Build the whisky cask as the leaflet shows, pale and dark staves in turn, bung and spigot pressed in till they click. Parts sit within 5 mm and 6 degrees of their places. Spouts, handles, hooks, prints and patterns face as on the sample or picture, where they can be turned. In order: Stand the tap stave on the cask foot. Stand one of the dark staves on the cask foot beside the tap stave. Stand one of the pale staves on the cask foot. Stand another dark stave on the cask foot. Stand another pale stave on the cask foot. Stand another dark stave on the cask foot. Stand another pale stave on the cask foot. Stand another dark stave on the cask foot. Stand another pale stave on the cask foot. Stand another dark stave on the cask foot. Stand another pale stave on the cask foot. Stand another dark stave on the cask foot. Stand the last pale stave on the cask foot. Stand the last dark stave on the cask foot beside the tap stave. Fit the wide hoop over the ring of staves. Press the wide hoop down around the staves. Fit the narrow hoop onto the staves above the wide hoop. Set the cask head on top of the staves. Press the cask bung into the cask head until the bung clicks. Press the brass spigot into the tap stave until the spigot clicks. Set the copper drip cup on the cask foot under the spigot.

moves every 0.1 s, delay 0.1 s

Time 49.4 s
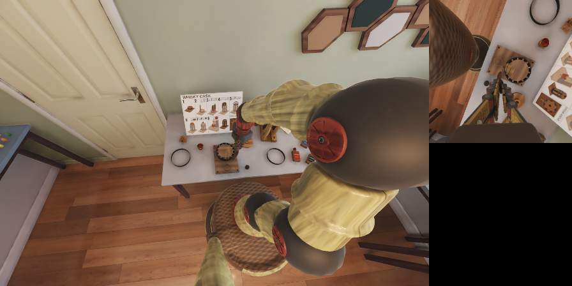C560 R533677345500600500449500586005e543535271

R490500510499499499500
R487502513
R489503512
R494504506500500500500
R499504501
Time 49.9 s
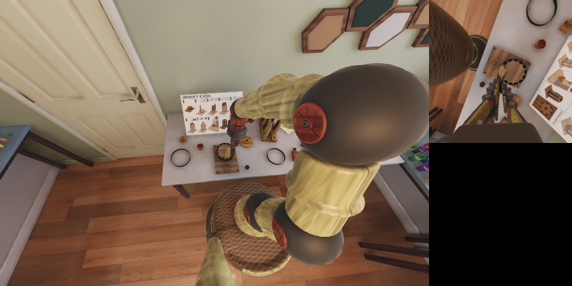C560 R528679350501600499448502586005e541535277

R501505498
R501504498
hold
hold
R501508499
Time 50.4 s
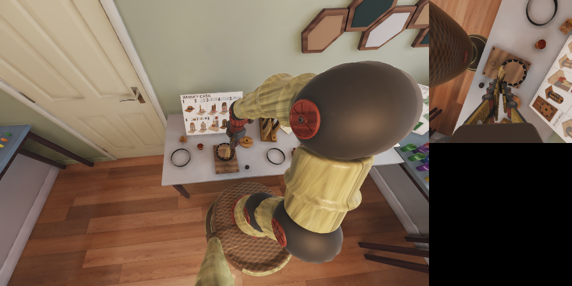C560 R527680350501600499448502586005e541536280

R501514498
R502520497
R502525496499500500500
R502526495
R502527494
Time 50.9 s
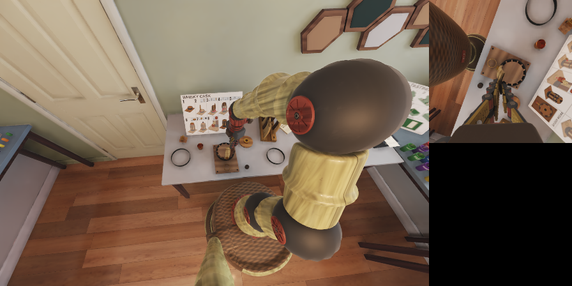C560 R527681352501600500448501586006e540537283

hold
R501521496
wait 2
R501523496
R501525496
R501525496498499500500
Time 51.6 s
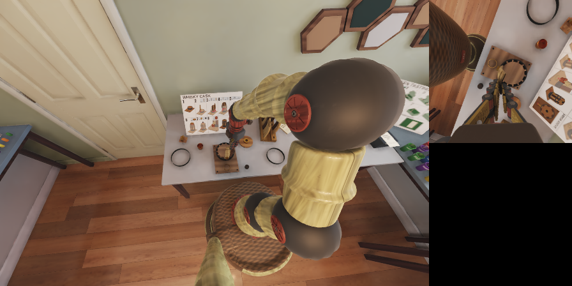C560 R527683352501600500448501585005e540537284

R501525496
hold
R501521496
hold
hold
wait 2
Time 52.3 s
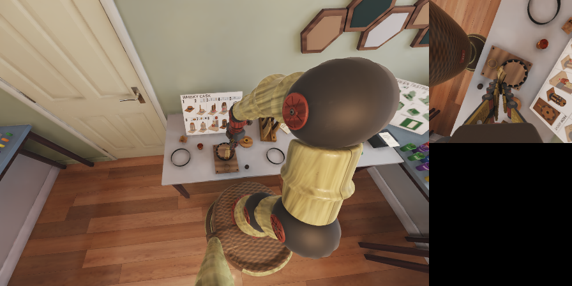C560 R527685351501600499448501585005e539538285

hold
R501523496
R501526496
hold
R501525496
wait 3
R501514497499500499528
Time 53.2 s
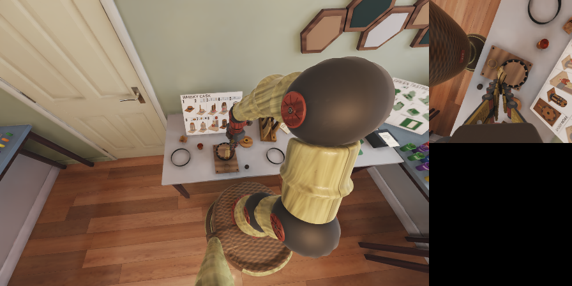C560 R527686352500600499448501585005e539538287

R501507498499501499500
R501502499
R501499499
R501499499
hold
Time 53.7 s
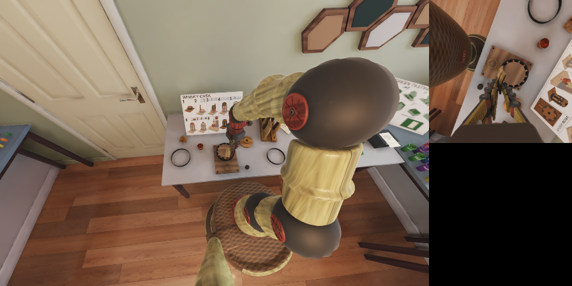C560 R528685350501600498448502586018e540538283

hold
hold
hold
hold
R501489499501500501500
R501479500501501501500
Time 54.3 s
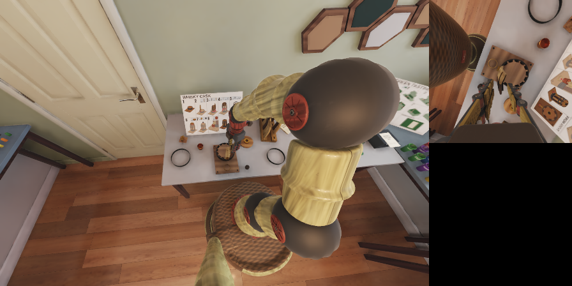C560 R528686350501600499448502586034e540538283

R504475501501506501500
R507480503500514500500
R512488507500525500500
R516495511500535500500
R520499513500543500500
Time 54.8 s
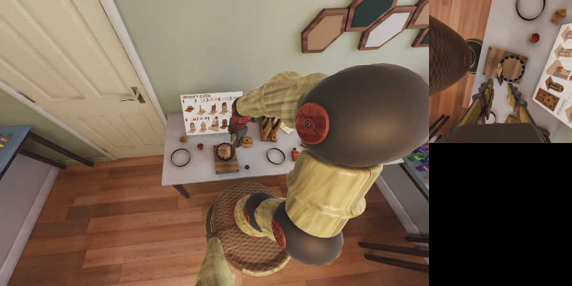C560 R530676352500600500466500594034e542535277

R522499513500547500500
R523499513501549500500
R523499513501549499500
R522499513500549499500
R522499513500549499500
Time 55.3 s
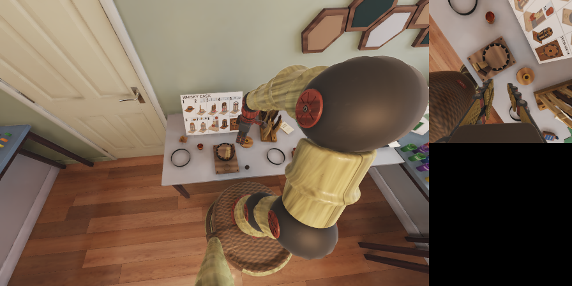C560 R541676359500600500547500588034e544536282

R522499514501549500500
R522499514501549500500
R522499514500549499500
R522499513500549499500
R522499513501549499500
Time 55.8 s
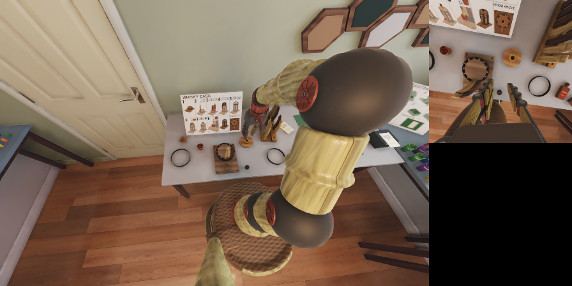C560 R552676366500600499598500520034e546538289

R522499513501549499500
R521498513500549500500
R521498513500549500500
R521499513501549499500
R522499513501549499500
